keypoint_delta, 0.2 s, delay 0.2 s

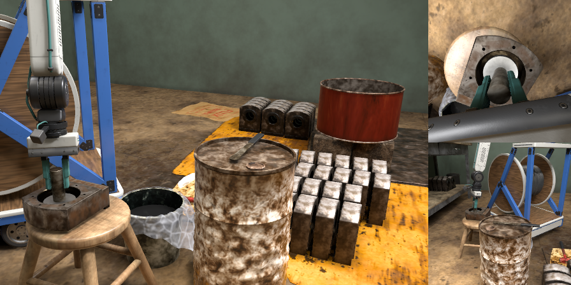R -377 431 952, 3 99 -13, -98 0 -21, 30. Camera 807, 0 32 95, 100 -2 0

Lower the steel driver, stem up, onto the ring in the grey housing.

R500502500472501494529501506
